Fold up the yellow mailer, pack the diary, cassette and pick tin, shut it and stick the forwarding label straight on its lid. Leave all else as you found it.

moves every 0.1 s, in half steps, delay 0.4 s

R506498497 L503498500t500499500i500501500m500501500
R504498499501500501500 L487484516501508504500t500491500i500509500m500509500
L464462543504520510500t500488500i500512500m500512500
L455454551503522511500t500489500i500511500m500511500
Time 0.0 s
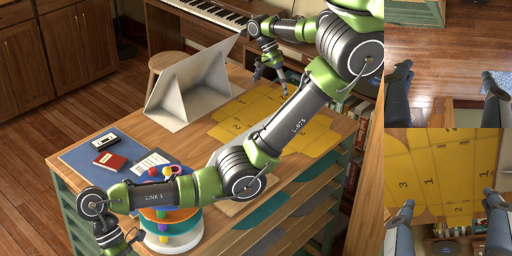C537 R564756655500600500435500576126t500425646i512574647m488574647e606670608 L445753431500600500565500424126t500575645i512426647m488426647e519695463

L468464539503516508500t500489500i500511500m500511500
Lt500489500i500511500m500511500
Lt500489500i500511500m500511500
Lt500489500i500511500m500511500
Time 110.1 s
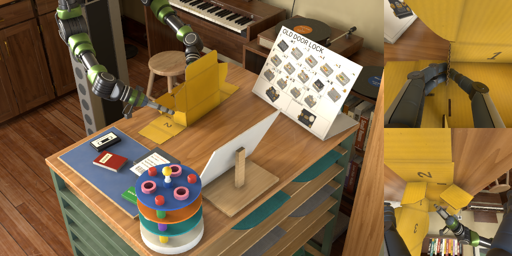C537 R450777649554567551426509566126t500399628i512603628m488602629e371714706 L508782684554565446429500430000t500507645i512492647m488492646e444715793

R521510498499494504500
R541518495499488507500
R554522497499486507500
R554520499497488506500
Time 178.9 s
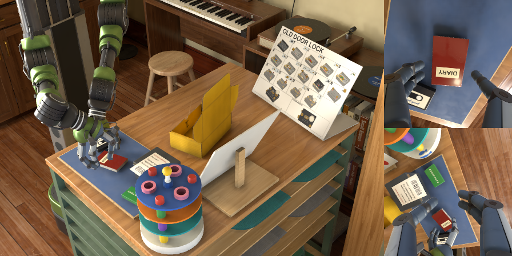C537 R417749542521597493411516456038t500472645i512527646m488527647e361704620 L410782587513599494453501412087t500553646i512449646m488449647e415693686

Lt500495500i500505500m500505500
Lt500495500i500505500m500505500
Lt500495500i500505500m500506500
R500498503 Lt500495500i500505500
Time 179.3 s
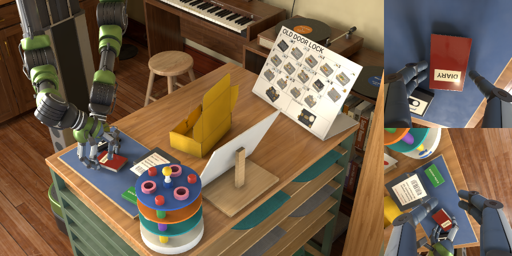C537 R417749543521597493411516456038t500472645i512527646m488527647e361704620 L410784587513599494453501412077t500548646i512455646m488452646e415692684

Lt500500499i500500501
Lm500501500
Lt500496500i500504500m500504501
Lt500490500i500508499m500508500
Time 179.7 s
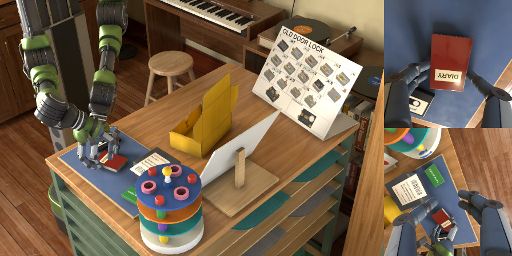C537 R417749543521597493411516456038t500472645i512527646m488527647e361704620 L411784587513599494453501412070t500544646i512459646m488453646e415692684

L500498503t500488499i500510498m500511500
L500482503i500510499
L500462503t500490499i500514499m500511500
L500436503t500489499i500515498m500507500
L501418507
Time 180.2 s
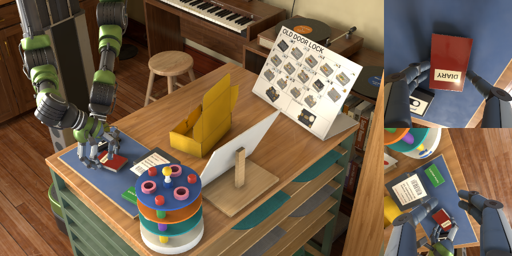C537 R417749543521597493411516456038t500472645i512527646m488527647e361704621 L411784587513599494453501412068t500541645i512459647m488453646e415692684

L511396511
L529386519500502500500
L561404535
L594432550500504500500
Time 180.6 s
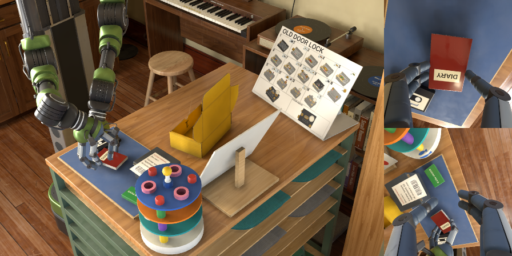C537 R417749542521597493411516456038t500472645i512527646m488527647e361704621 L410778587513599494453500412065t500541645i512459647m488458646e415696689

L618464562
L629484568500504500500
L632496571
L632500571500504500500
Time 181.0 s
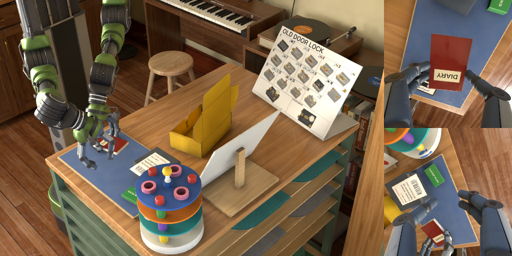C537 R417749543521597493411516456038t500472645i512527646m488527647e361704621 L416762590512599493452500412065t500541645i512459647m488458646e418701697

L631500569
L631500569501504499500
L632500571501504499500
L632500571
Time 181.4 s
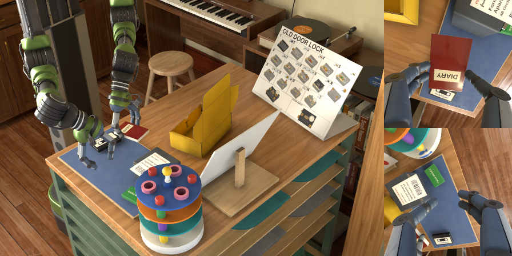C537 R417749543521597493411516456038t500472645i512527646m488527647e361704620 L436760600512599493451500413065t500541645i512459647m488458646e425705706

L634500569500504500500
L634500569
L634500569500504500500
L625500566
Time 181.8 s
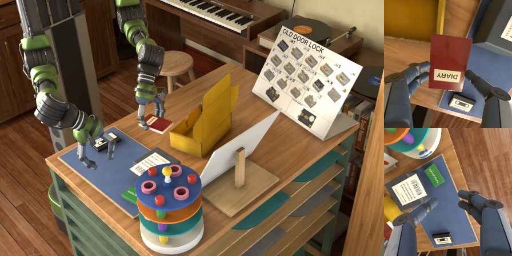C537 R417749543521597493411516456038t500472645i512527646m488527647e361704620 L458760611512599493449500414065t500541645i512459647m488458646e431707712

L591498550
L551500531500502497500
hold
hold
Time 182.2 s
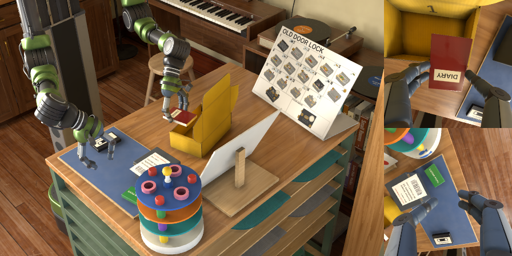C537 R417749543521597493411516456038t500472645i512527646m488527647e361704620 L479760621511599493447500415065t500541645i512459647m488458646e437707715

hold
L499498501500500500500
L508516494
L525548483
